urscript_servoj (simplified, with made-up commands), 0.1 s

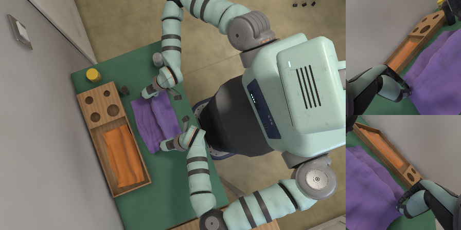R joints 35 65 -54 131 50 -90 103, 403 -222 57, 0 0 -100, 100 -3 0, 0, tips 13 32 103, 14 44 103, 5 38 53. L joints 87 26 -100 112 67 -95 145, 408 -13 56, 0 0 -100, -100 3 0, 0, tips 13 -31 104, 14 -42 104, 6 -38 53. Torso joints 281. Base. Camera 386 -3 1165, -4 -10 -99, -93 36 0
right: servoj([0.6063, 1.1348, -0.9450, 2.2940, 0.8672, -1.5651, 1.7935])
right: rq_move(255)
right: set_thumb([0.013, 0.032, 0.103])
right: set_index([0.014, 0.044, 0.103])
right: set_middle([0.005, 0.038, 0.053])
left: servoj([1.5232, 0.4594, -1.7396, 1.9478, 1.1652, -1.6646, 2.5288])
left: rq_move(255)
left: set_thumb([0.013, -0.031, 0.104])
left: set_index([0.014, -0.042, 0.104])
left: set_middle([0.006, -0.038, 0.053])
set_torso([0.281])
set_base([0.000, 0.000, 0.0000])

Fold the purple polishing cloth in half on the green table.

right: servoj([0.6837, 1.1517, -0.9039, 2.2784, 0.9907, -1.5886, 1.7665])
right: set_thumb([0.014, 0.039, 0.100])
right: set_index([0.016, 0.040, 0.101])
left: servoj([1.5731, 0.5031, -1.6904, 1.9365, 1.2278, -1.6331, 2.4462])
left: set_thumb([0.014, -0.042, 0.101])
left: set_index([0.015, -0.036, 0.101])
left: set_middle([0.006, -0.037, 0.053])
set_base([0.000, 0.000, -0.0002])
